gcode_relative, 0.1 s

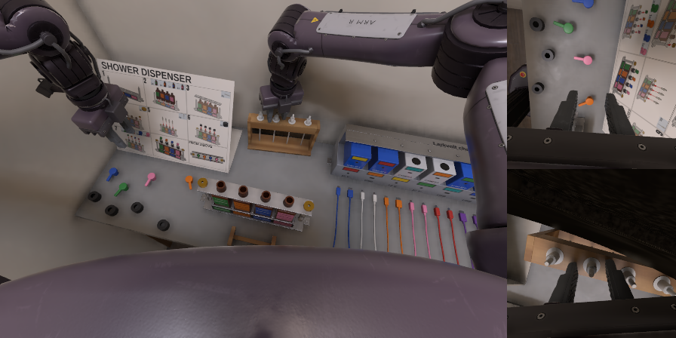R 596 -79 152, 12 2 -99, 20 -98 0, 35. L 469 322 226, 0 0 -100, 98 -22 0, 35. Base. Camera 122 1 679, 48 -1 -88, -1 -100 0

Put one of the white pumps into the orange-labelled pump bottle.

T1 G91 G1 X0.0 Y0.0 Z0.0 A0.0 B0.0 C0.0 S31.2
